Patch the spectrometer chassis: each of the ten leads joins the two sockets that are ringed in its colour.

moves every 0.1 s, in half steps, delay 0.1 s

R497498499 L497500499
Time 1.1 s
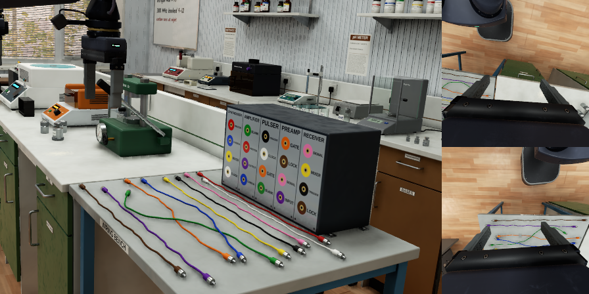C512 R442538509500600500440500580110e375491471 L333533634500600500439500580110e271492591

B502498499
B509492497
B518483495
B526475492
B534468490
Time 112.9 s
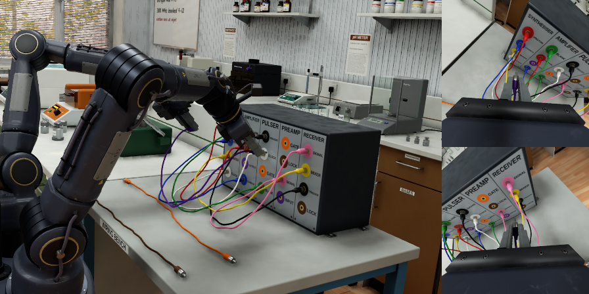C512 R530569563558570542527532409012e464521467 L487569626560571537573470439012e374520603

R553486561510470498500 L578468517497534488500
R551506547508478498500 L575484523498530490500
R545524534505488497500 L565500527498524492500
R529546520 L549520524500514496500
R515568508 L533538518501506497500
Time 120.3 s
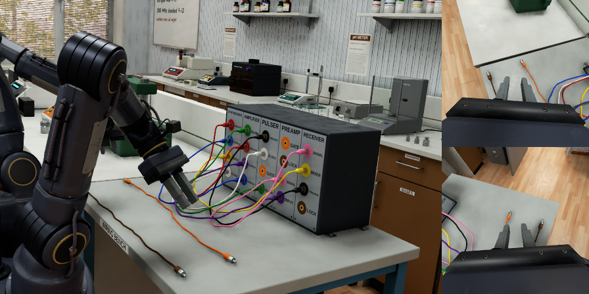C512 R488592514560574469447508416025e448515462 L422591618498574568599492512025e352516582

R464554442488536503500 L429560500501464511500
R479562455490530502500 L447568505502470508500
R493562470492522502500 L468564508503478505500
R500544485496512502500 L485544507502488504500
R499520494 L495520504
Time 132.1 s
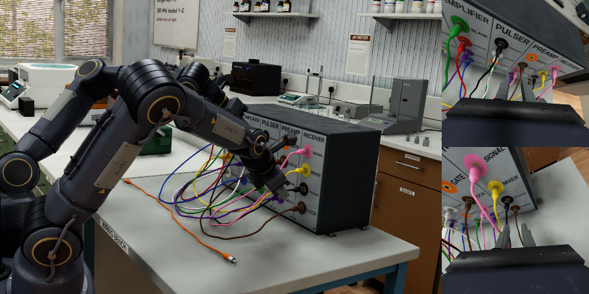C512 R543591553548566558546537419025e467523463 L522568591567569527563466430025e412535610

R467454453490528502500 L414516547502464510500e454474497
R473464460490532502500 L415524550502466510500e458480500
R471474461487534501500 L416528552502464510500
R466482461487536501500 L419528549502464510500
R463490462489536501500 L419528549502464510500
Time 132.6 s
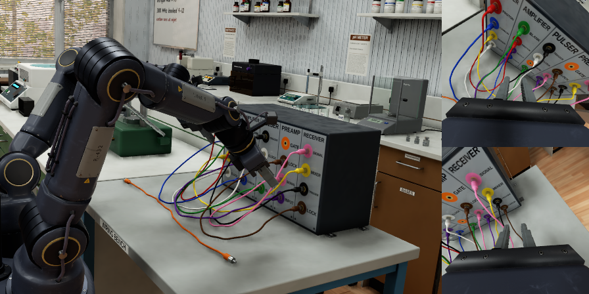C512 R535582541561571535520529406025e452517462 L499574604549573548585474454025e400528609

R459500464490536502500 L417528550503464512500
R457510469490534502500 L415528550503466512500
R457518474489534501500 L418528547502466510500
R458522476489534501500 L418530547502464510500e476496505
R458524476490536502500 L416528548502464510500
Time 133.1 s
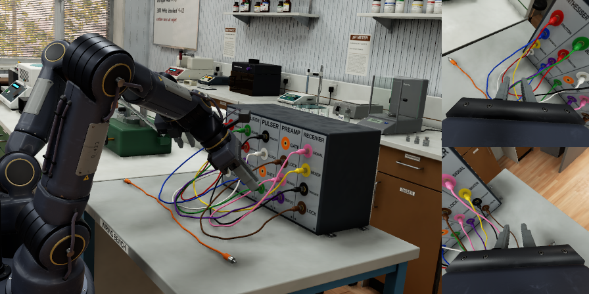C512 R524585533567574507489520403025e450516463 L477583617523575562597483484025e392525608

R456524476490536502500 L415528546502466510500
R453524475487534501500 L415528546502464510500
R456524476487534501500 L419528544502464510500
R458528476490534502500 L417526545502464510500
R462534476490534502500 L416530543502466510500
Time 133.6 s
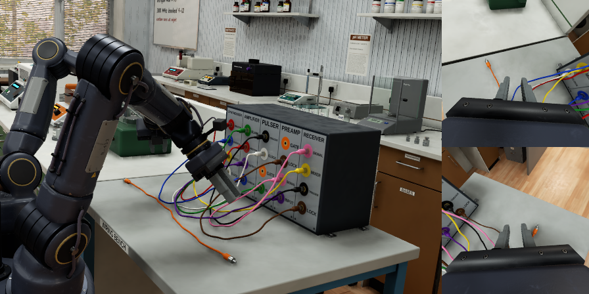C512 R513591527565574481461511409025e453516469 L457590628498574567599491513025e386524608

R464540475489534501500 L417532541502466510500
R473542475489534501500 L429544537502466510500
R480546476490534502500 L439558535502466510500e520522528
R491550480490528502500 L455564527502472508500
R498550486494518501500 L475556518503482505500
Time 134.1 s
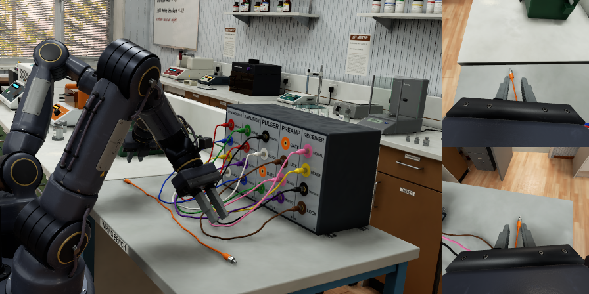C512 R506603521554572455434502425025e459518482 L438602639471572563590499543025e385526611

R500536487496512502500 L486538509502490504500
R498516492 L494516501
hold
hold
R500498500
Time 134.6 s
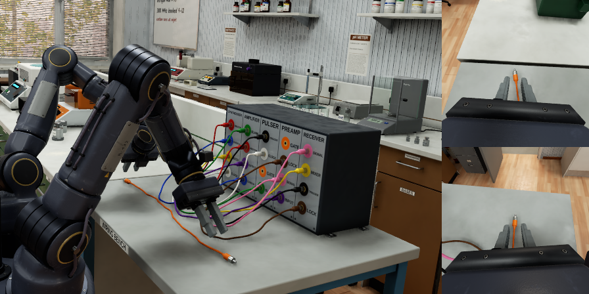C512 R506609519550571450429500430025e463520488 L436609641465570562587500549025e389529615

hold
hold
R501498497 L501498497
hold
hold
hold
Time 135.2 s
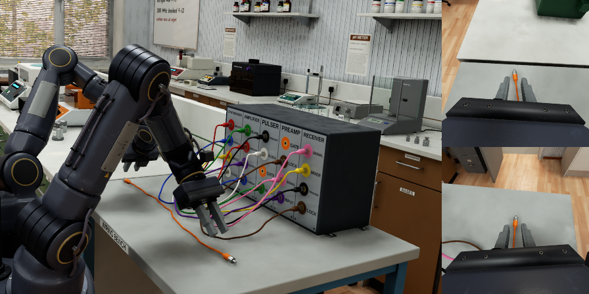C512 R507609519550571450429500430025e463520488 L436609641465570562587500549025e389529615

R508516490 L493516510
R519534480 L490534520500498500500
R524544476 L486544526500496500500
R526542475 L486544526499496498500
R521536479 L486536522499496498500
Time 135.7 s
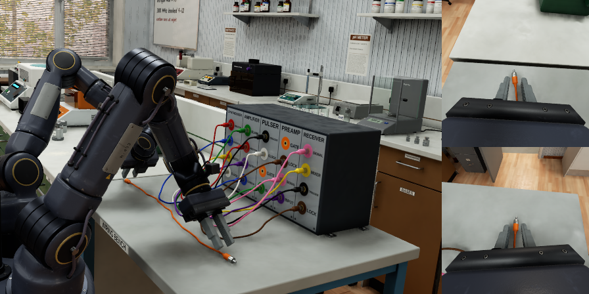C512 R512618515550571450429500430025e467523489 L434618646464571561586500550025e391532618

R513524485 L489524514
R505512491 L494510507
hold
L497500499
hold
R499502498500500500475 L499500498500500500475
hold
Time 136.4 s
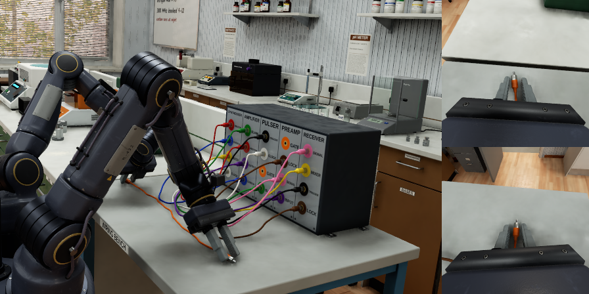C512 R514621513550571450429500429025e468523490 L433621648464571560586500551025e391533619

hold
hold
hold
hold
R498498496 L499496498
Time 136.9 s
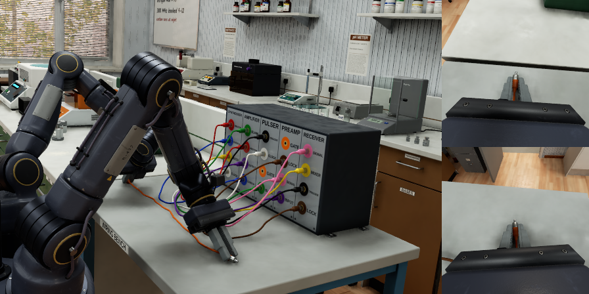C512 R514621513550571450429500429012e468524490 L433621648464571561586500551012e391533619

R496488502502498499500 L507476490499506498500
R493472508502494499500 L515452480500512496500
R487458515504488498500 L529436471499522494500
R490452520504484500500 L540434468498530492500e468474473
R495448527506480499500 L553436467498536490500e472478478
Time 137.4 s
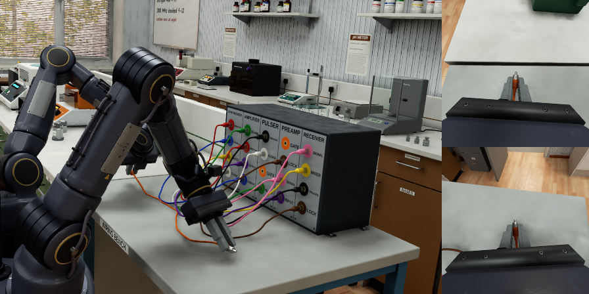C512 R512615516553571455434502425012e465521487 L437611644474572564591497541012e387529615

R497446532508478498500 L564440466498538490500e479482479
R503450536508476498500 L572446464498538490500
R510454540508474498500 L573452466498538490500
R514456544508474498500 L576452465499538489500
R516460543508476498500 L574454464499536489500
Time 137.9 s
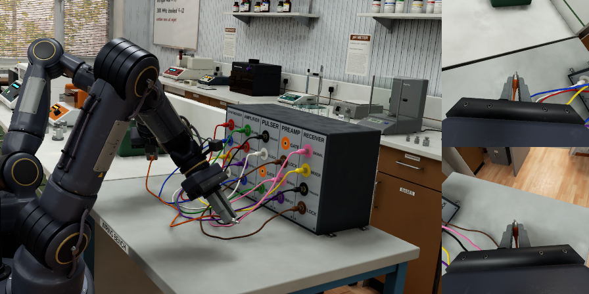C512 R514600527563574474454508412012e458517477 L458595634506575566599489504012e382524609

R518462544508476498500 L575454463497538488500
R519462546508474498500 L575452463497538488500
R519462546508474498500 L574452464498538490500
R518462544508474498500 L574452461498538490500
R519460546508474498500 L576452460497538488500e512508512
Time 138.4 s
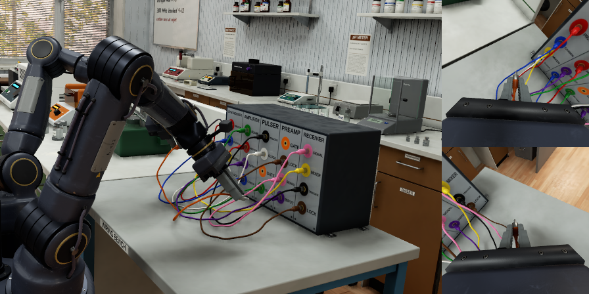C512 R518591538567574493473515405012e457517474 L476584626532575558594480473012e382524608

R519462546508476498500 L574452461497538488500e516512515
R519464546509476500500 L573452462498538490500e517512514
R518464544509474500500 L572452460499538489500e522512514
R518462544508474498500 L572452460499536487500e527516516
R517462545508476498500 L571454463497536488500
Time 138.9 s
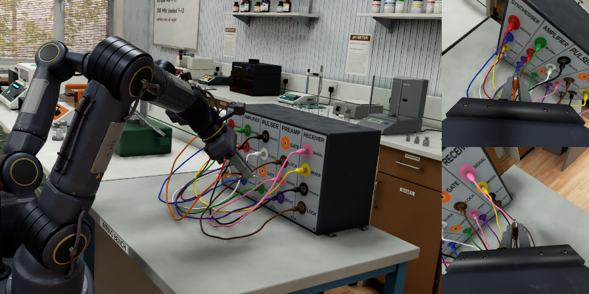C512 R525580552566573516499522403012e457517472 L499570614559571538575470441012e389527612

R517462547508476498500 L576458469498538490500
R517462547510474498500 L577466480498536490500
R517464547510474498500 L572482499498530490500
R517462547508474498500 L564496514498524492500
R517464547508476498500 L551518520499516494500
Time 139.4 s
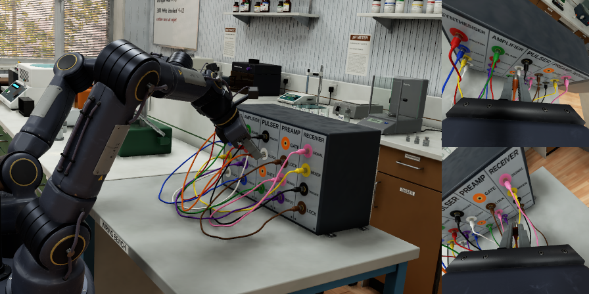C512 R530571565561571536522529407012e461519473 L519564611573567517551463422012e400536619

R517466547508476498500 L538536520
R519472546508476498500 L521560512499502498500
R521478545508476498500 L509580505e509526520
R521490545508478498500 L501592502e506524522
R523500545506482499500 L499592498e509522515
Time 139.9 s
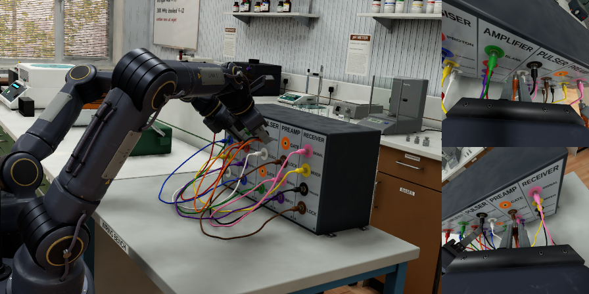C512 R536565578551567554541535416012e469523477 L525581615574565514548462421012e405543623

R523512540504486500500 L505574487
R521518536504490500500 L513556476
R520520528504494498500 L521536464
R516518519 L524522462
R512510512 L520508477
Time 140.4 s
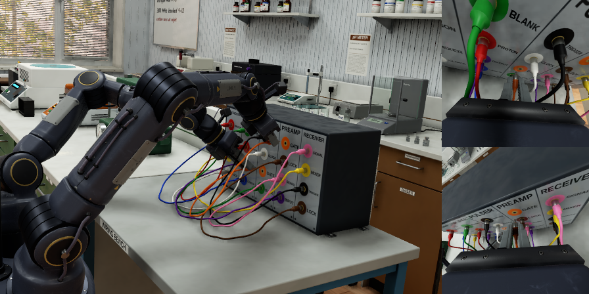C512 R542569587547565559548538421012e477528483 L529595608574566514548462421012e411546622

R510502508 L514500498
L506498504
hold
R497498499
hold
hold
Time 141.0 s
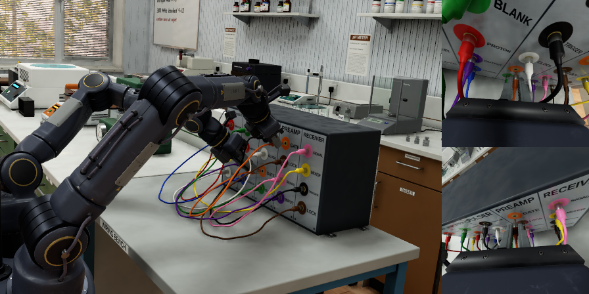C512 R543570588547565559548538421012e478529485 L531596608574565514548462421012e413547622

hold
hold
R497498497
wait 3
R503496501 L500498500
R506496504 L502500504
R509498505 L507500506
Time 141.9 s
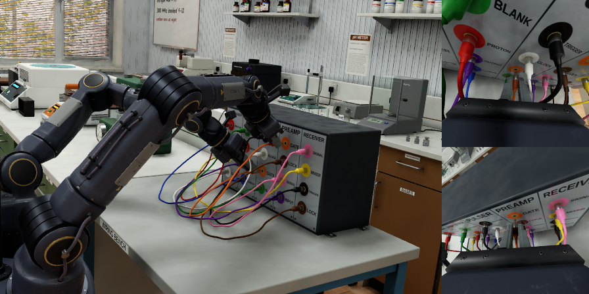C512 R543570588547565559548537421012e478529485 L531596608574565514548462421012e413547622

R511498506 L511498506
R514498507 L514498507
R518498509500500500500 L516498510
R521498512 L522498514
R526498514 L528498518
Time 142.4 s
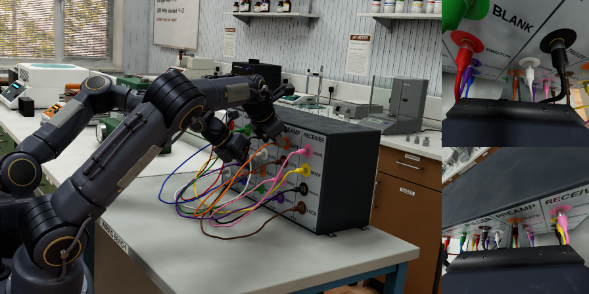C512 R546570590546567559548537421012e481532488 L534596610574566513548462421012e416549622

R526498514 L527498516
hold
R509498505 L510498507
R500498500 L501496502
R499498498 L500496500
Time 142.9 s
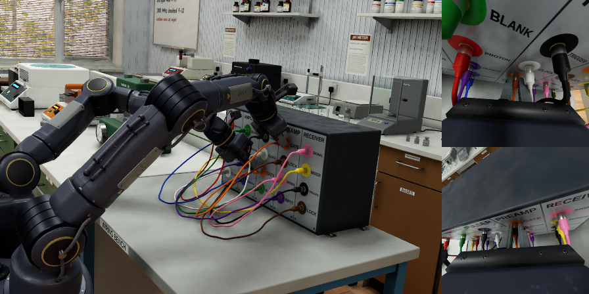C512 R547570591546567559548537421012e481532488 L535596610574566513548462421012e416549622

hold
hold
R497498497 L497496499
R494498496 L495496498e499502503
hold
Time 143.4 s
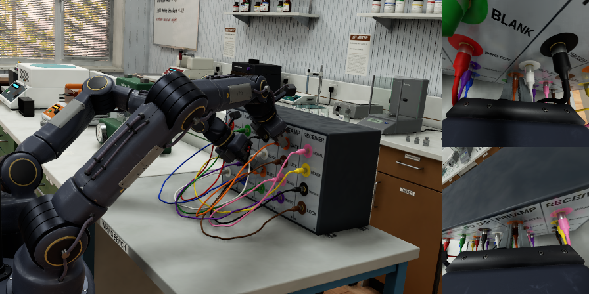C512 R547570591547565559548538421012e481532488 L535596610574565513548462421012e416549622

L494496496
hold
hold
R497498497500500500500 L497496497500500500500
hold
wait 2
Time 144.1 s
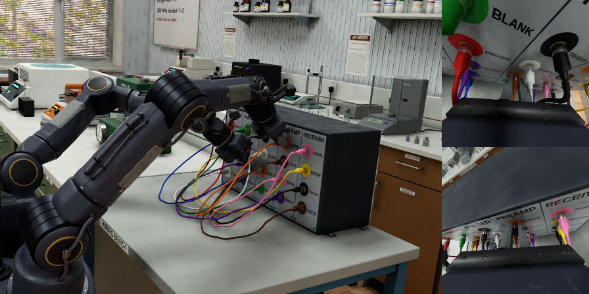C512 R547570591547565560548538421012e480531487 L535596610575565514548462421012e415549622

R495498498500500500514 L497498497500500500514
hold
hold
hold
R499498498
hold
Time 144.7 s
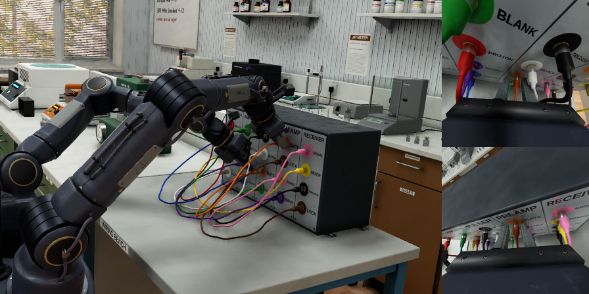C512 R547570591547565560548537421026e480531487 L534596611575565514548462421025e415549622

R496494491 L490490489
R484482481 L467478482503500501500
R474468468498502501500 L444460475
R465460457492508497500 L426442475
R463460453487512495500 L421436482501500502500
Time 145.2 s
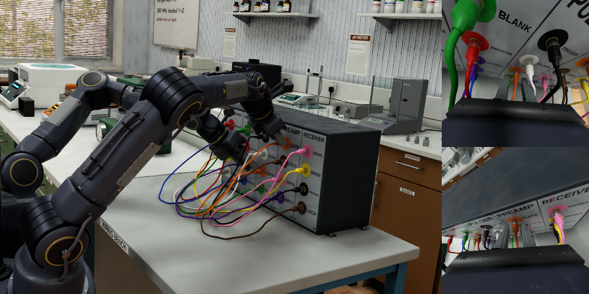C512 R544566587547565559548537420026e477529484 L528592608574565514548463421025e410544622

R462466451481516493500 L421434486505494506500
R460470448479520492500 L422436490510488511500e448454473
R458476447479520492500 L430442493516482515500e467462467
R456480448480520494500 L435450497519476518500
R454484449479520492500 L435452497522474519500
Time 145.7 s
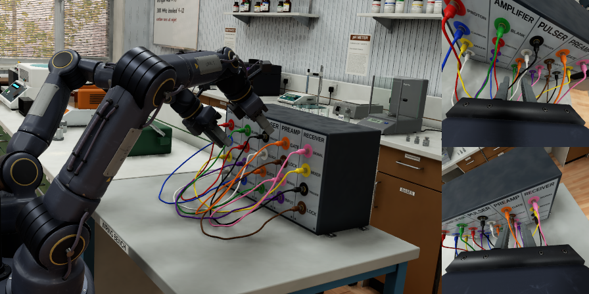C512 R534558574559570540536521409026e465521480 L508576605568569525557472423026e394531615

R452486449481520491500 L432452496522476519500
R453488451481518493500 L432456496519476518500
R457488454484514494500 L435460497517478517500
R463490464489508496500 L443466496512484512500
R473494475496504500500 L457476493507492506500
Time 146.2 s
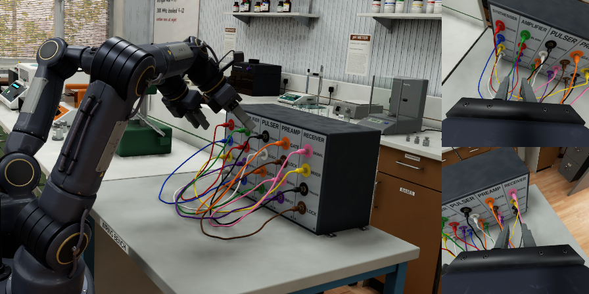C512 R521554559569570516521501402026e456517475 L489563604547571552576497435026e389522604

R485496487 L478488495503496503500
L493496499
R500500500
hold
hold
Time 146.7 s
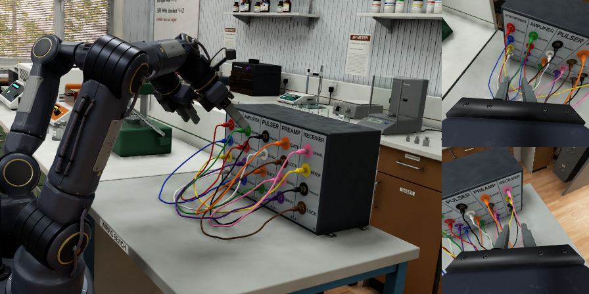C512 R518554557569571514520500402026e455516474 L485561604544571555578500437026e387522603

hold
hold
hold
hold
hold
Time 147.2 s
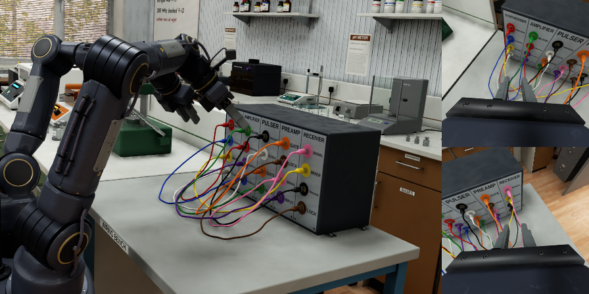C512 R518554557569571514520500402026e455516474 L485561604544571555578500437026e387522603

hold
hold
hold
hold
hold
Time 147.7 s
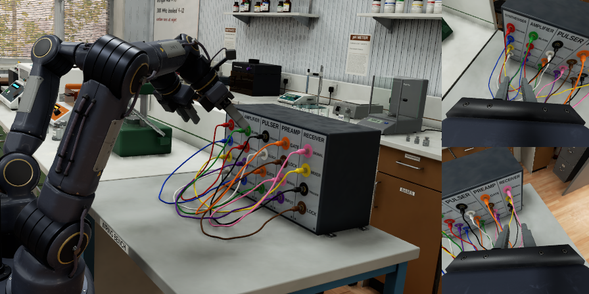C512 R518554557569571514520500402026e455516474 L485561604544571555578500437026e387522603

done
